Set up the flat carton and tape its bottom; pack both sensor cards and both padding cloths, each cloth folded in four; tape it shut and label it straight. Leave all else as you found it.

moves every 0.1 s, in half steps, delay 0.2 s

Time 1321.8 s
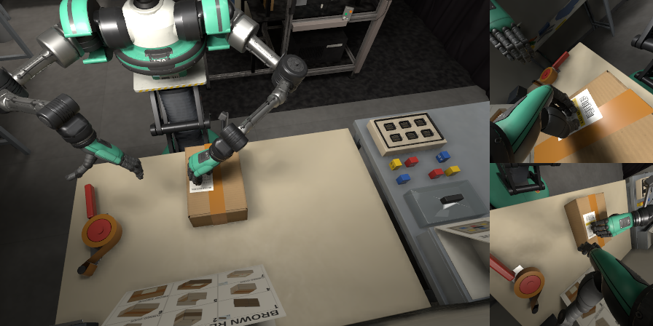C559 R405668337473581447578550537096t515464606i521630607m504631608r487630604l469625584e331638389 L465698359499600499599501515013t515467624i521440625m504440626r488439622l473437609e536657428

L502510501
L502500501
L501488496
L505486467m500500501
L510492443
L508504454
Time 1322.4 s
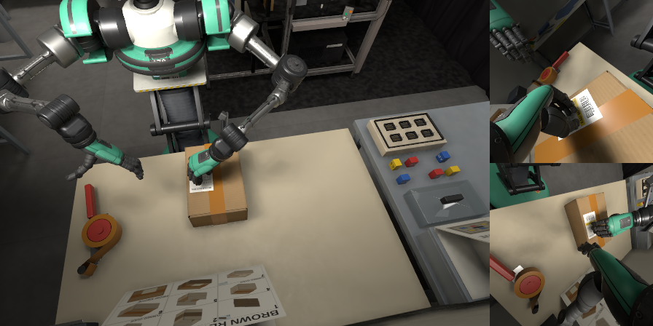C559 R405669337473581448578550537096t515464606i521630607m504631608r487630604l469625584e331639389 L465697358500600500599500515013t515467625i521440625m504439625r488439622l473437609e536657428

L503512481
L498512499
L500510503
L499510502
L500512500
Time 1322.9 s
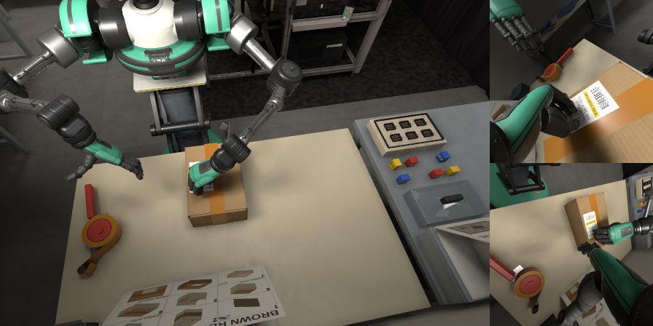C559 R405668337473581448578550537096t515464606i521630607m504631608r487630604l469625584e331638389 L467698350499600500599501515013t515467625i521440625m504439626r488439622l473437609e532657423

hold
hold
hold
L500494503i500499500m500501499
L502476501t501502499i500497500m500498499r500498500l500497500
L501452498t501503500i500497500
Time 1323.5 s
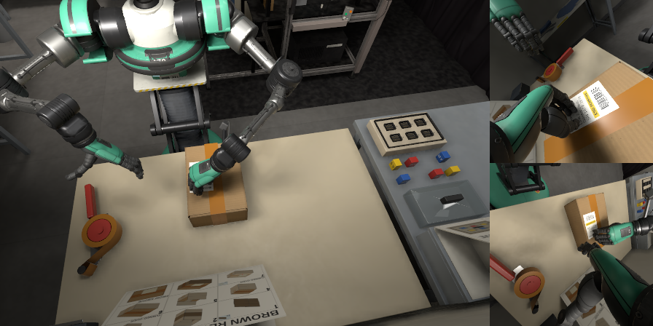C559 R405668337473581447578550537096t515464606i521630607m504631608r487630604l469625584e331638389 L467698350500600499599501515012t515467625i521440625m504439626r488439622l473437609e531658423

L504438501500498503500t500503500m500497500r500498500
L517438504499496504500t500507500i500494500m500493501r500493500l500494500e516474506
L539448507500494506500t500503500i500497500m500497501r500496500l500497500
L559454509500492506500t500507500i500493500m500493500r500492500l500493500
L570458511502492507500t500502500i500498500m500498500r500498500l500498500
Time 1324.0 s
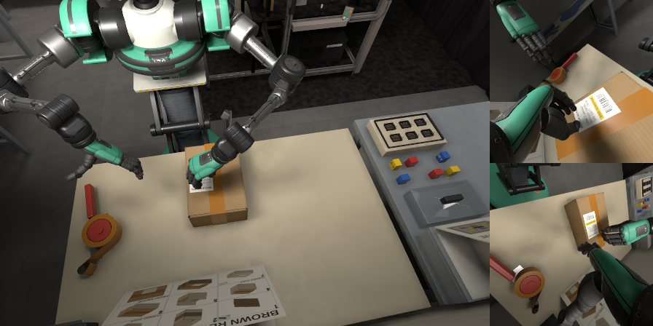C559 R405668337473581448578550537096t515464606i521630607m504631608r487630604l469625584e331639389 L469686350498600499599502517023t515472624i521435625m504434625r488434622l473432609e533654423

L573464513500492506500t500507500i500493500m500493500r500494500l500493500
L570470513500492506500t500502500i500498500m500498500r500499500l500498500
L566472515500494506500t500507500i500493500m500493500r500493500l500493500
L563474515502496504500t500502500i500498500m500498500r500498500l500498500
L562474520500496503500t500507500i500493500m500493500r500493500l500494500
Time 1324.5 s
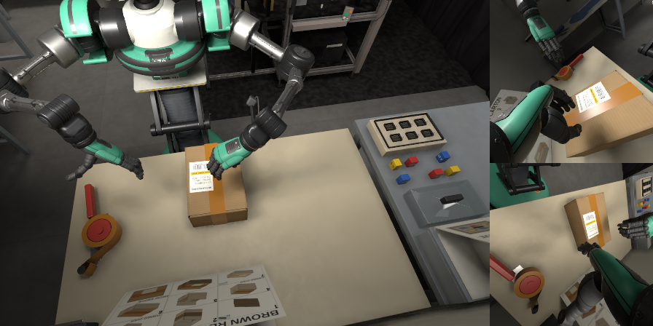C559 R405668337473581448578550537096t515464606i521630607m504631608r487630604l469625584e331639389 L487676353492600499597508524035t515478624i521428625m504428625r488428622l473425610e541650431

L563476523500496503500t500502500i500498500m500499500r500498500l500499500e521482537
L564478527500496503500t500507500i500494500m500494500r500493500l500494500
L566478528500496503500t500502500i500499500m500499500r500498500l500498500
L566482531500494503500t500507500i500494500m500493500r500494500l500493500
L566484531500496503500t500502500i500498500m500498500r500499500l500499500
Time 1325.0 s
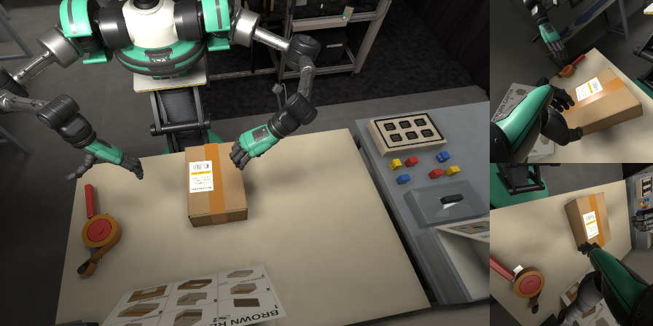C559 R405668337473581448578550537096t515464606i521630607m504631608r487630604l469625584e331638389 L503670359489599498596511527050t515485624i521421625m504421625r487420622l473418610e546646440

L559488530500496503500t500507500i500493500m500493500r500494500l500494499
L552492529500496503500t500502500i500498500m500499500r500498500l500499499
L538496523t500507500i500494500m500494500r500493500l500497500
L528498516t500510500i500490500m500490500r500490500l500491497
L515498507t500515500i500485500m500485500r500486499l499487495
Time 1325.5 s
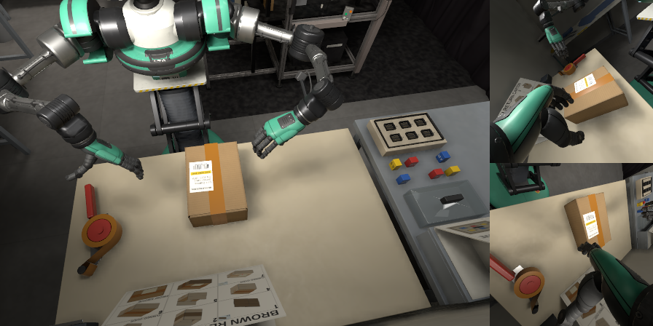C559 R405668337473581448578550537096t515464606i521630607m504631608r487630604l469625584e331639389 L519667366486599497594514531062t515491624i521415626m504415625r487414622l473413609e550644451

Lt500517499i500484499m500483500r500485499l500490496
Lt500517495i500484495m500483496r500484497l500488493
L500500500t500516493i500484492m500484494r500482493l500486491
Lt500517491i500486491m500484490r500483491l499484488
Lt500517488i500483488m500482487r500484489l498485487
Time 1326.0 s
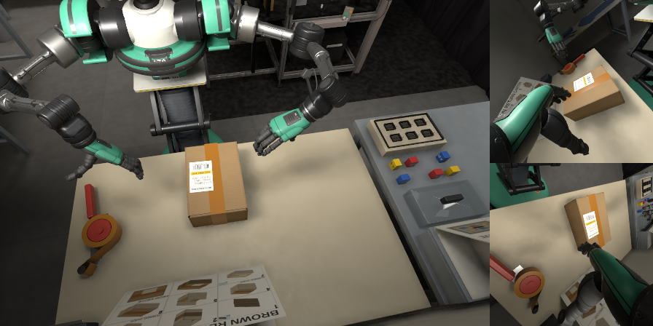C559 R405668337473581448578550537096t515464606i521630607m504631608r487630604l469625584e331639389 L521666367486599498594514531096t515514622i521393623m504392624r487392620l473397603e551643453

Lt499514490i500485489l497486486
Lt500508493i500490492m500491493r500492493l498492491
Lr500494495l499496495
Lt501502497
hold
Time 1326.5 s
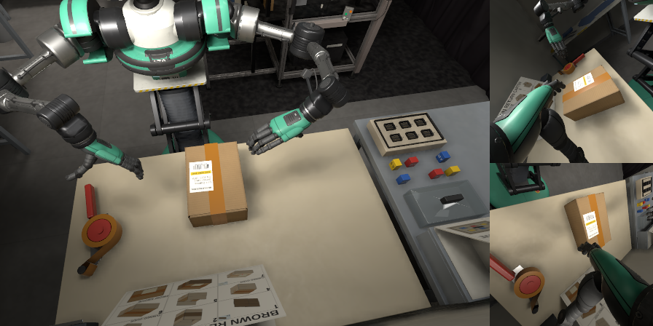C559 R405668337473581448578550537096t515464606i521630607m504631608r487630604l469625584e331639389 L521666367486599498594514531096t515535608i521371608m504371609r487372607l470376584e551643453

hold
hold
hold
hold
hold
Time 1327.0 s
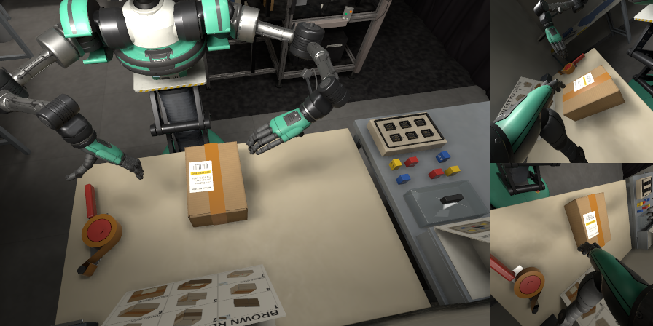C559 R405668337473581448578550537096t515464606i521630607m504631608r487630604l469625584e331639389 L521666367486599498594514531096t515536606i521370607m504370608r487369604l469375583e551643453

hold
hold
hold
hold
hold
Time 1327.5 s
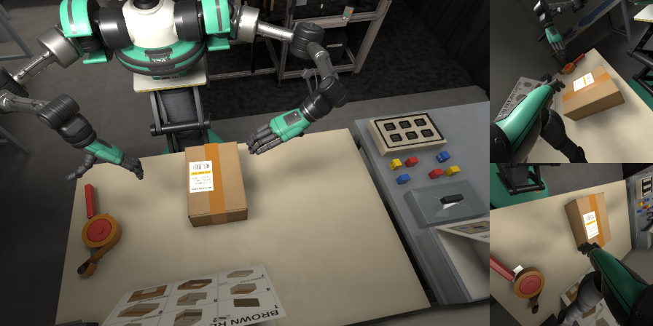C559 R405668337473581448578550537096t515464606i521630607m504631608r487630604l469625584e331639389 L521666367486599498594514531096t515536606i521370607m504370608r487369604l469375583e551643453

done
